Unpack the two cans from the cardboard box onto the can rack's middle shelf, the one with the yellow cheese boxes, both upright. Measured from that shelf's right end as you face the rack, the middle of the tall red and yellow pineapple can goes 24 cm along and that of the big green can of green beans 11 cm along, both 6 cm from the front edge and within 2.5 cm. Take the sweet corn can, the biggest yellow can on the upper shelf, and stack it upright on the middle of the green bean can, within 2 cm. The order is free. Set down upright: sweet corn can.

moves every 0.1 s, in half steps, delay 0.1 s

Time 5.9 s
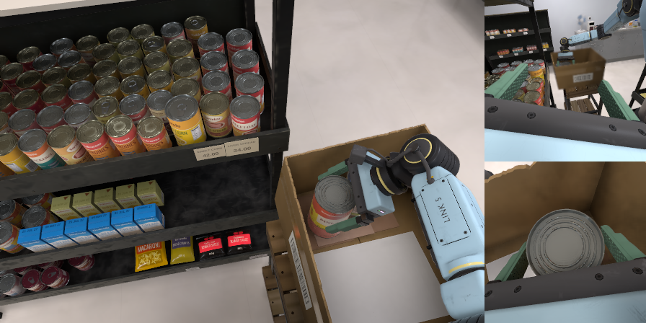C558 R533668321433574499498500600105e561610250 L396594313600507502500531405110e322625248

hold
R502500499500500500460
R500500500500500500460
R500500500500500500460
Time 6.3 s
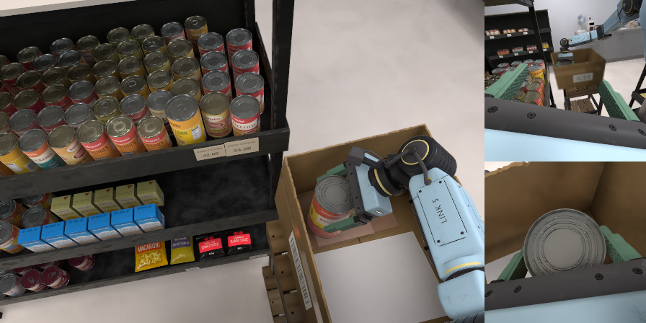C558 R534668321433575499498500600085e561610250 L396594313600507502500531405110e322625248

R500500500500500500460
R499500498500500500490
R499500498500500500490
R499500498500500500490
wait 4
R500476500
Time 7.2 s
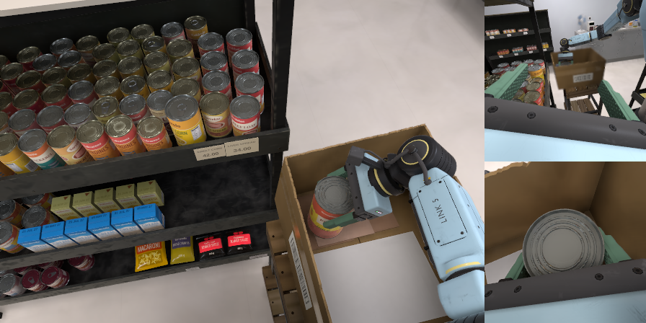C558 R533668321433575499499500600083e561609250 L396594313600507502500531405110e322625248

R499450498
R501418502
R501398502
R499386503
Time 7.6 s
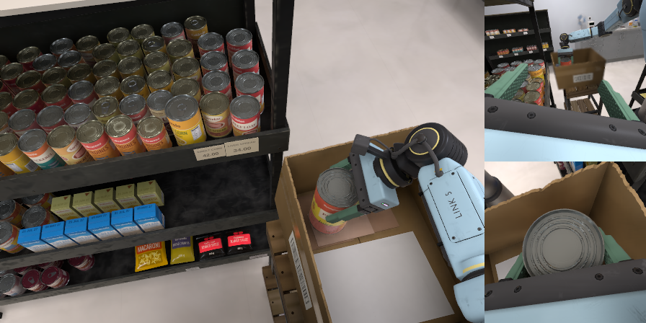C558 R534654321433575499499500600083e565602248 L396594313600507502500531405110e322625248

R497386499
R494386499
R490388500
R487398499
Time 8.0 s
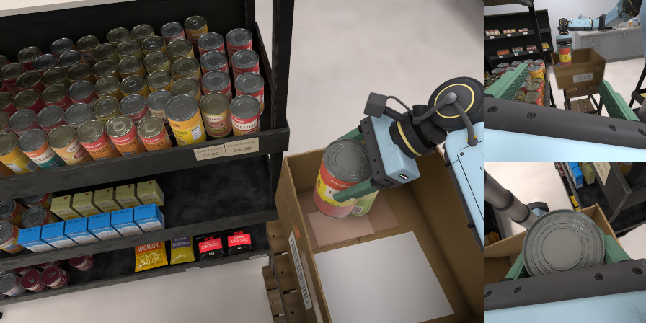C558 R532627321434575499499501600083e568595248 L396594313600507502500531405110e322625248

R484412498
R484432498
R488450501
R494472499501498502500
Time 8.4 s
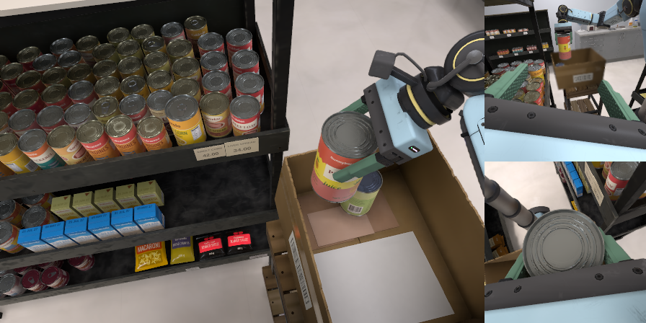C558 R529615321434575499499501600083e569592249 L396594313600507502500531405110e322625248

hold
hold
R477494494500502507500
R451492488501502512500
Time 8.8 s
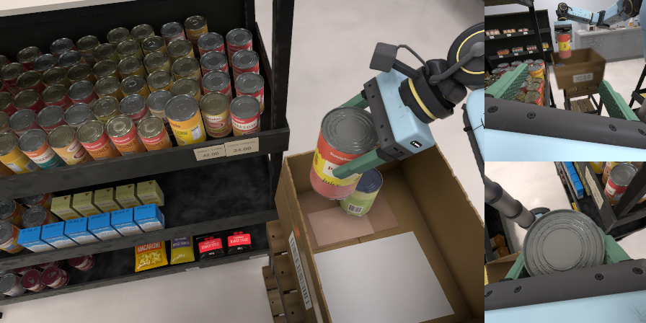C558 R526614320431572499499500600083e568593249 L396594314600507502500531405110e322625248

R431494479501504516500
R418498476501506519500
R409512472499510520500e484544470
R406526474499514520500e481546462
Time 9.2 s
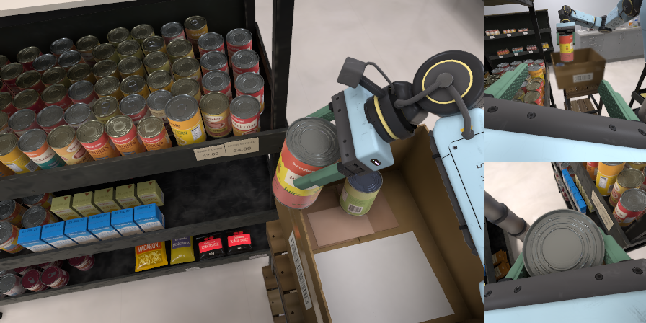C558 R507616315422562504505500600083e566601244 L396594314600507502500531405110e322625248

R409542477501518516500
R418556478501522512500
R431570479500524507500
R440580483501526504500
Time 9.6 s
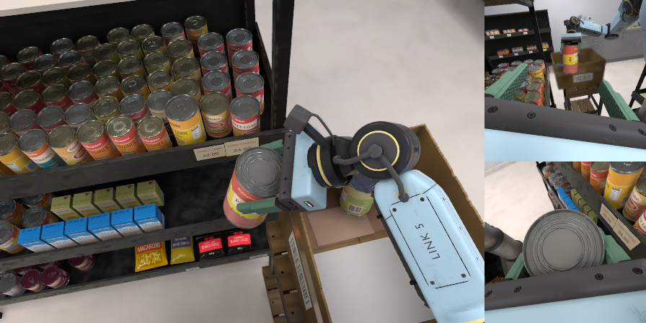C558 R491627311419556516519500598083e559613233 L396594313600507502500531405110e322625249

R448586487499528503500
R451590488498528501500
R452592486499528498500
R453592484499528498500
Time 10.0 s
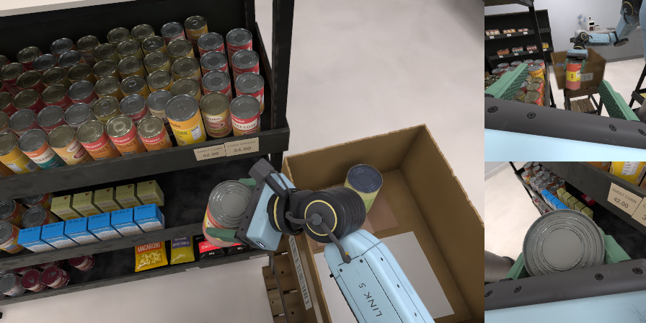C558 R479649308425556535542499591083e550622222 L396594314600507502500531405110e322625249

R453590484498528501500
R453592484498528501500
R451592485500528500500
R451590485500528500500
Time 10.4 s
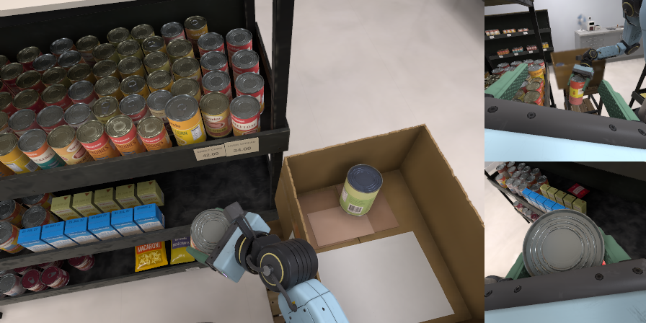C558 R470667306433556549559500581083e533631210 L396594313600507502500531405110e322625248

R451590488497528499500
R452590494497526499500
R454584514498522497500
R459576535497518495500
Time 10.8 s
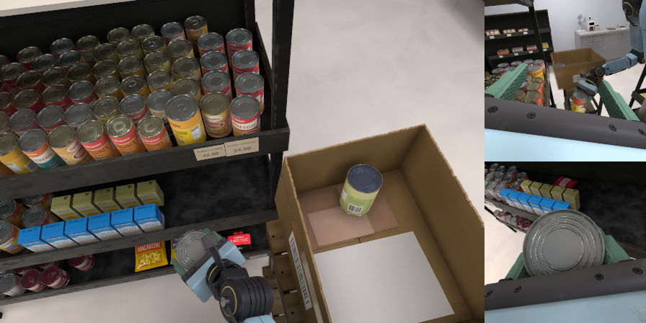C558 R460687306445557561574500567083e511638204 L396594313600507502500531405110e322625248

R465560560494510494500
R473548574492502496500
R482536584492498496500
R487530584493498493500
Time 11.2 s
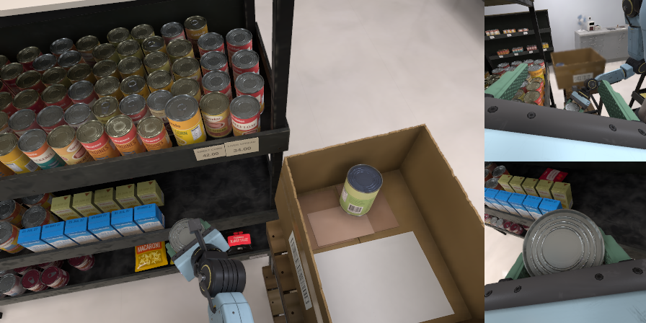C558 R453700325450563559576501565083e499647220 L396594314600507502500531405110e322625248

R486526587493498493500e467520594
R486526587493496493500e472512601
R487526588493496493500
R489526587493496493500
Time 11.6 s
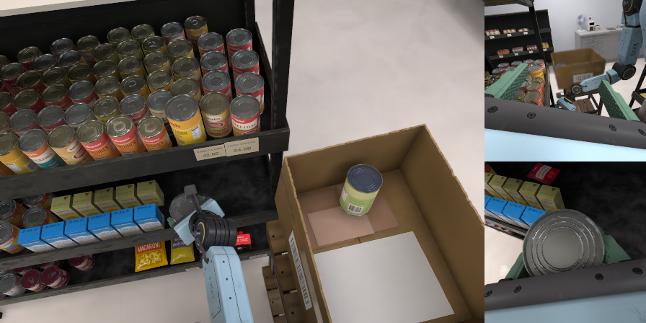C558 R450708344452569554575500567083e493650242 L396594314600507503500531405110e322625248

R488524583493498493500
R491524576494498494500
R492534556495498496500
R499544534498498497500
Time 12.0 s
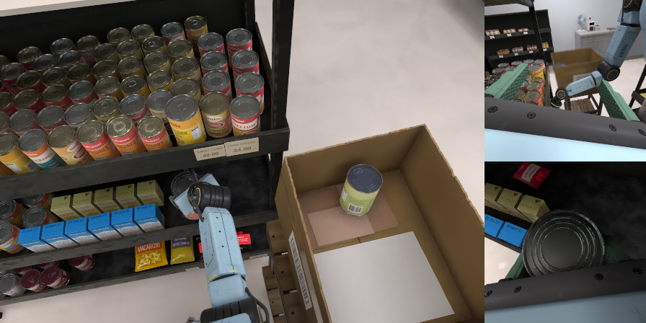C558 R447716359453573550573501568083e489646264 L396594314600507503500531405110e322625248

R502544513
R502536503499500498500
R501520497
hold
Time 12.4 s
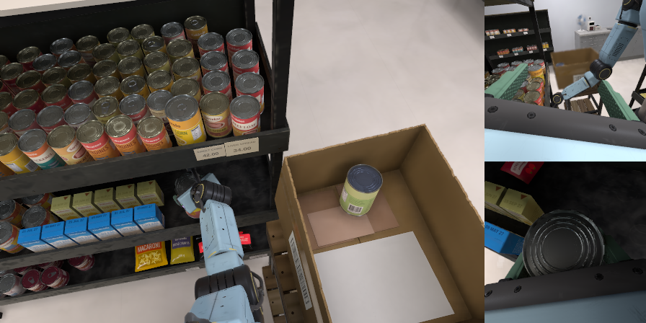C558 R447723361454574549573500568083e488644272 L396594314600507502500531405110e322625248

hold
hold
R499500496
R497504495
R497508495
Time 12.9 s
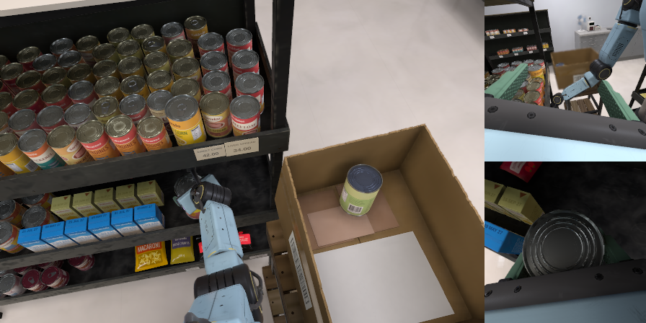C558 R447724360454574549573500568083e488644272 L396594314600507502500531405110e322625248

R499506498
R500506500
R500506500
R502506499
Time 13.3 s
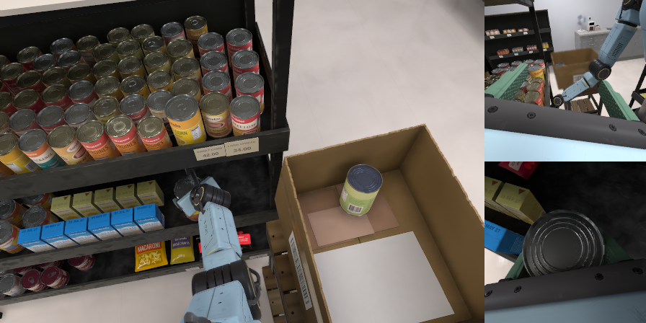C558 R446725360454574549573500568083e487643274 L396594313600507502500531405110e322625248

R501496497
hold
hold
hold
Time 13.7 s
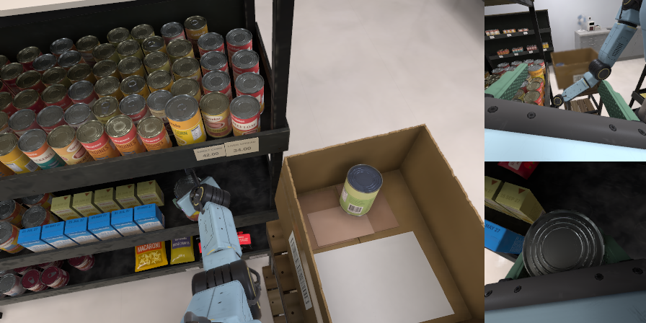C558 R446725360454574549573500568083e487643273 L396594314600507502500531405110e322625248

hold
hold
R500500500500500500522
hold
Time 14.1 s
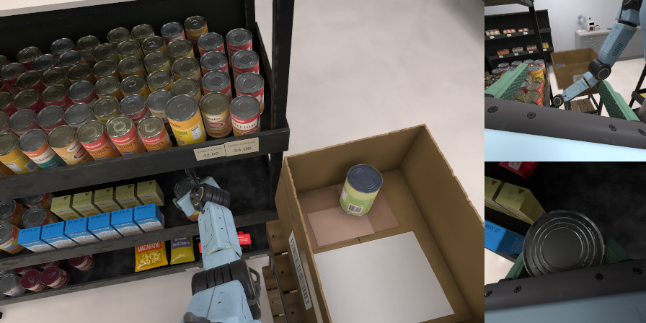C558 R446725360454574549573500568098e487643273 L396594313600507502500531405110e322625248

hold
R502502496
hold
hold
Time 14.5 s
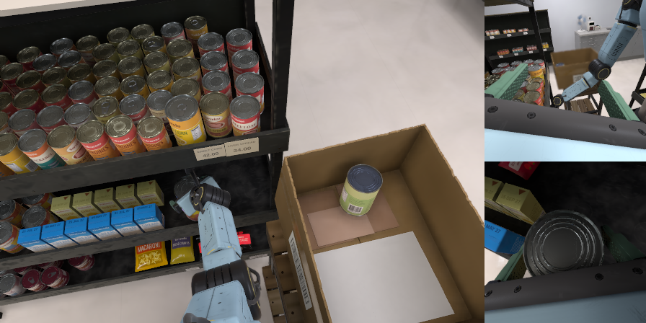C558 R446725360454574549573500568105e487643273 L396594313600507502500531405110e322625248

hold
hold
R516496484
R531488467
R540478449
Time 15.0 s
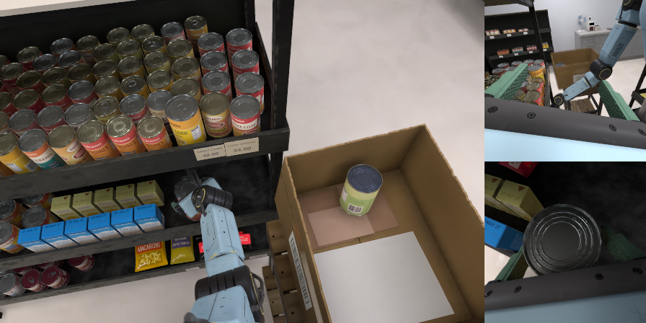C558 R451723355454574549573500568105e490645267 L396594313600507502500531405110e322625248

R541468436
R525454426500496500500
R506442419502494499500e523512398
R495436417500494500500e512504400
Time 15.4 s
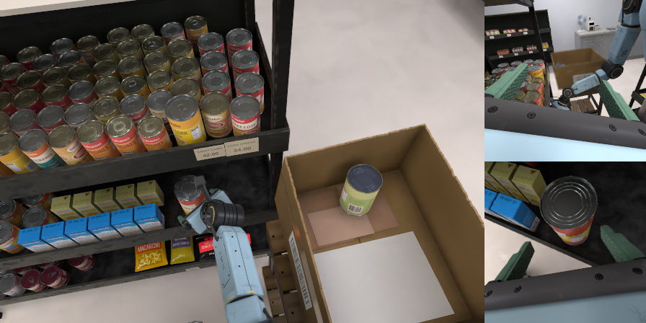C558 R455712338453574548571499570105e498649246 L396594313600507502500531405110e322625248

R493432418501494502500e515498408
R500426425502494503500e521492416
R511420434503496505500
R522414451506498506500
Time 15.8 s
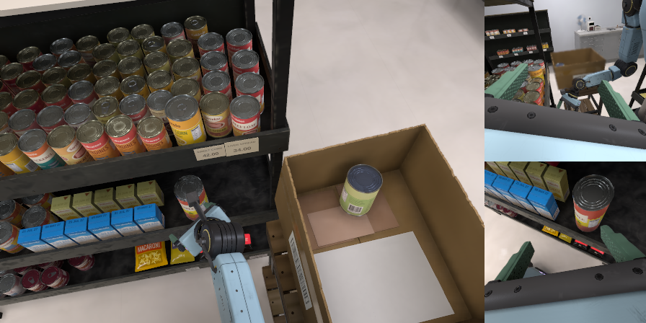C558 R457695322450572548569500572105e503648227 L396594313600507502500531405110e322625248

R534410465508498509500
R544406480509500510500
R552406494511502512500
R553408500511504512500
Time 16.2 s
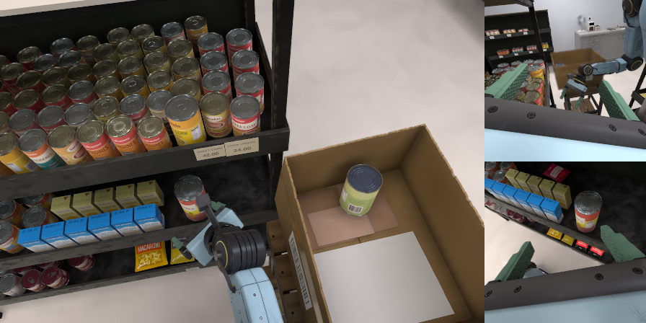C558 R467675319446565554570499571105e513643218 L396594313600507502500531405110e322625248

R556408501511504512500e544480483
R559408501511504512500e542478484
R562410502509504510500
R569418502507504507500
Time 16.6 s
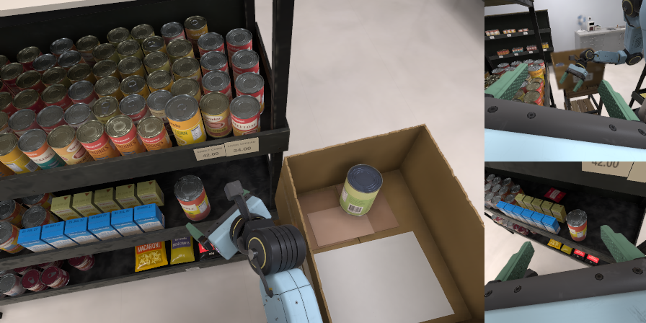C558 R479657319443557559572500569105e523638214 L396594313600507502500531405110e322625248

R575426505505506504500
R584436506501508502500
R590444509498508497500
R597454512493508493500
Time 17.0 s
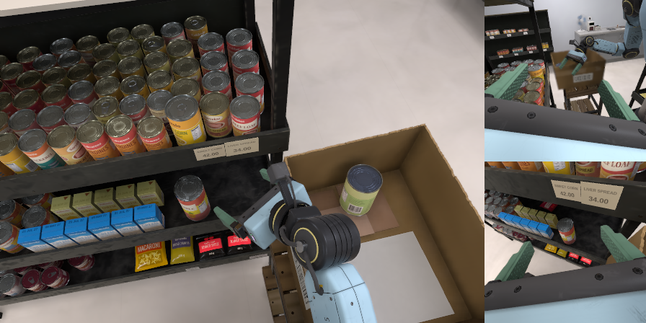C558 R497643320446556562575500566105e535632214 L396594313600507502500531405110e322625248

R603466513489510491500
R604478512486512490500
R605486513484512487500
R607490515480510485500
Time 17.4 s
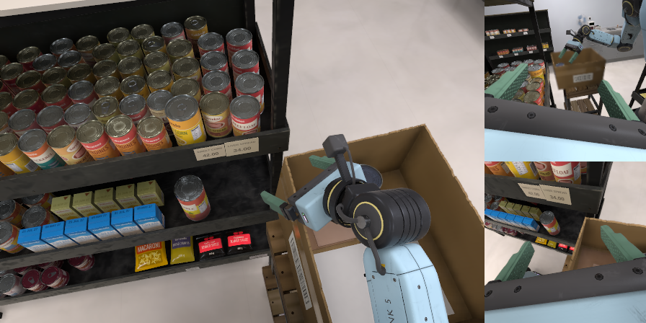C558 R520637322456567560580500560105e546624219 L396594313600507502500531405110e322625248

R608496514480510485500
R607510512481510486500
R605524509482510488500
R595542506487508492500
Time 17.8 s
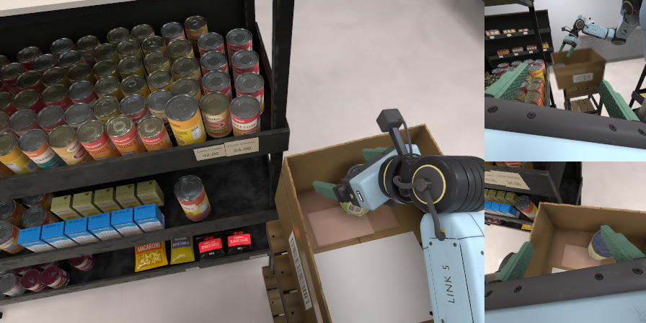C558 R546640325468580551585500553105e555616226 L396594313600507502500531405110e322625248

R584558503494504494500
R568564500498502497500
R553560500
R538548499
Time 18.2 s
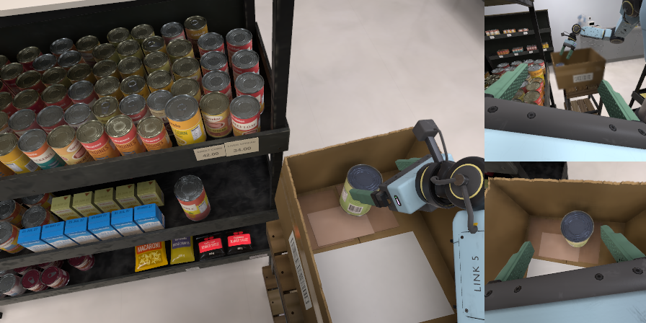C558 R561653325470581550585500552105e556616227 L396594313600507502500531405110e322625248

R526534499
R514520500
hold
hold
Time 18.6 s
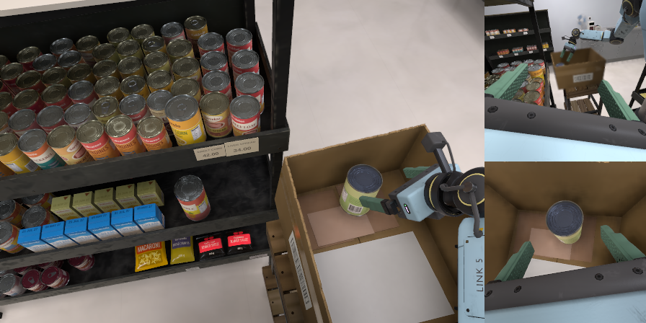C558 R563657325470581550585500552105e555617228 L396594313600507502500531405110e322625248

hold
R493518512499506498495
R485540524499514498500e485522513
R479554533500518500500
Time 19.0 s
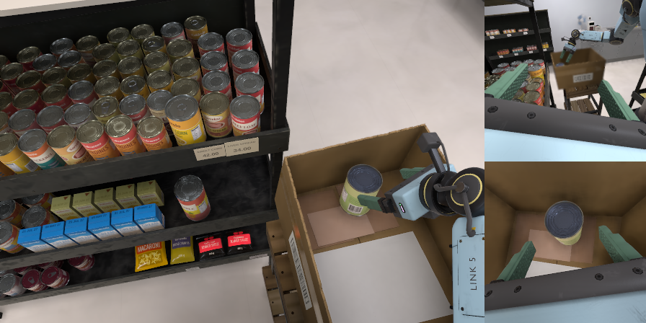C558 R561661328473582551588499548100e554619229 L396594313600507502500531405110e322625248

R477560537500516500500
R481558537500510500500
R485554534500506500500
R487546528
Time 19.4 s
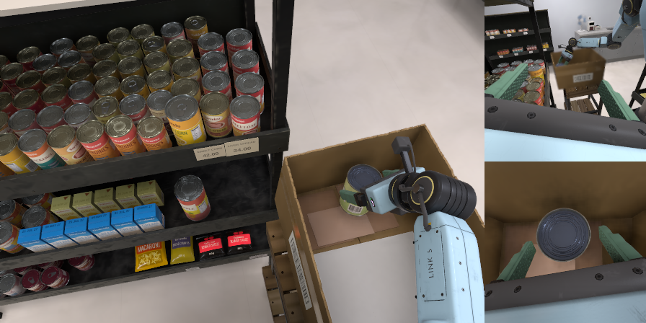C558 R557674336477582553592500540100e550624235 L396594313600507502500531405110e322625248

R490536521
R495520513
hold
hold
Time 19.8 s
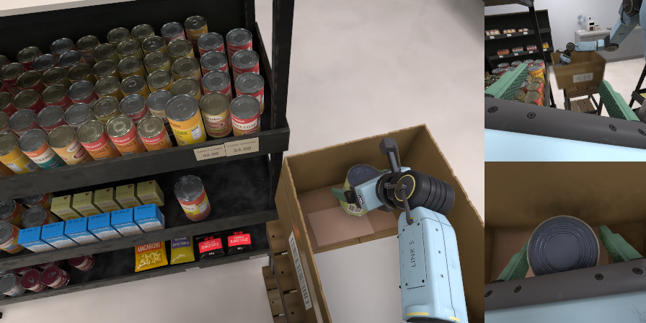C558 R556679339477582553592500540100e549626239 L396594313600507502500531405110e322625248

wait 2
R500500500500500500460
R500500500500500500460
R500500500500500500460
R500500500500500500460
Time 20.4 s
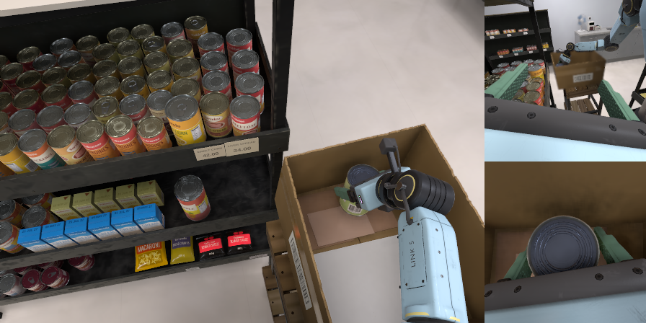C558 R556679339477582553592500540074e549626239 L396594313600507502500531405110e322625248

R500500500500500500490
R500500500500500500490
R500500500500500500490
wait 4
R500478500
R500454500
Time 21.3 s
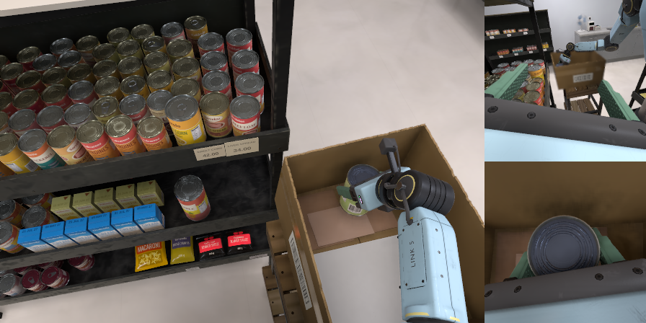C558 R556676339477582553592500540073e549626238 L396594314600507502500531405110e322625248

R501428502e515484494
R501414497
R498404497
R496398498500498500500
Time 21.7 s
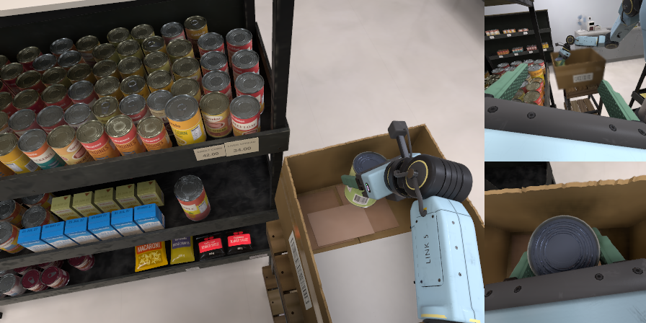C558 R556660338478582553592499540073e553621237 L396594313600507502500531405110e322625248

R494398492501494502500
R490398485501490502500
R480402475500484500500
R475408466500478500500
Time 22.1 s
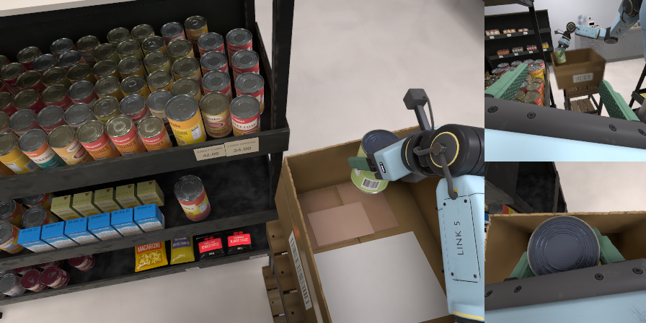C558 R553639335473582551589500546073e559614236 L396594313600507502500531405110e322625248

R473424463500476500500
R474438465500478500500
R478456471500482500500
R484470477501486502500
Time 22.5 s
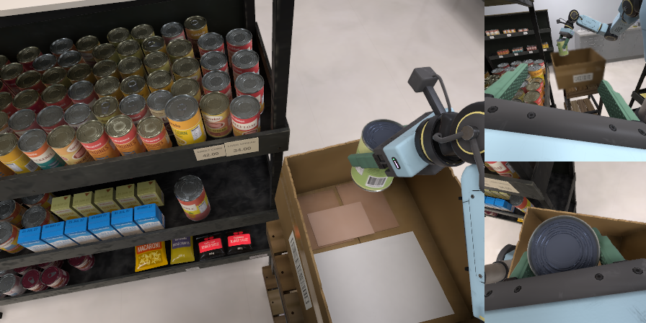C558 R547625327465582546579500561073e561610235 L396594313600507502500531405110e322625248

R491486487501492502500
R497496495500496500500
hold
hold
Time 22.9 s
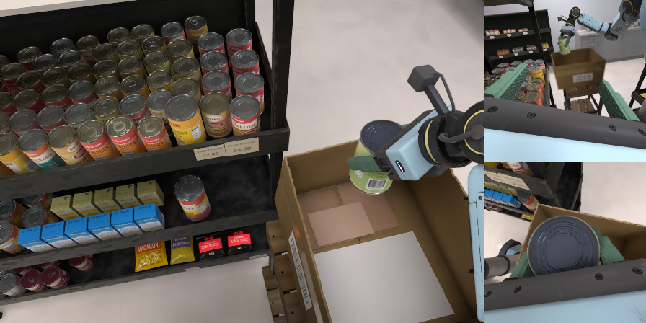C558 R547624326464582545578500563073e561610234 L396594313600507502500531405110e322625248

R474494498504494502500
R446492495506488506500
R422492492508484509500
R406492489511480509500
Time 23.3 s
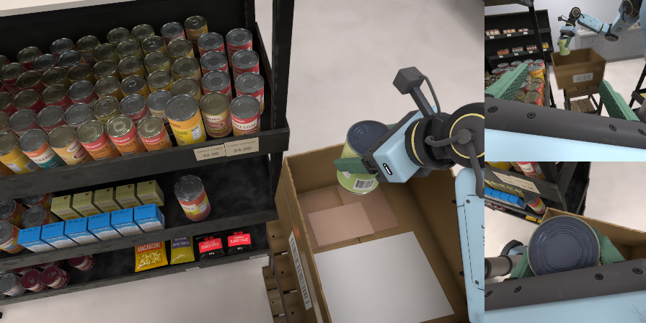C558 R534623325456577545571500570073e559613234 L396594313600507502500531405110e322625248

R395494487512476511500
R389498486511476512500
R390508483509478513500
R391522482509482513500e469538494
